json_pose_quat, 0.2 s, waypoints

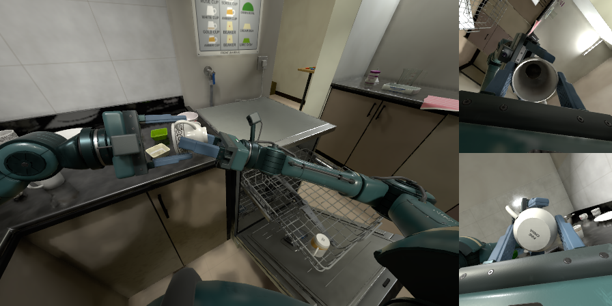R 398 -1 1061, 12 91 39, 97 -2 -24, 62. L 402 7 1059, 23 -97 -13, 50 0 86, 67. Base. Head -14 37. Camera 114 -21 1225, 78 -19 -60, -24 -97 0
{"right": {"position": [0.398, -0.001, 1.061], "rotation": [0.628, -0.460, -0.308, -0.546], "gripper": 0.062}, "left": {"position": [0.402, 0.007, 1.059], "rotation": [0.652, 0.701, 0.272, -0.092], "gripper": 0.067}, "base": [0.000, 0.000, 0.000], "head": [-0.245, 0.645]}

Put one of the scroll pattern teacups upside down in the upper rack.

{"right": {"gripper": 0.056}, "left": {"position": [0.402, 0.007, 1.060], "gripper": 0.083}, "head": [-0.242, 0.645]}
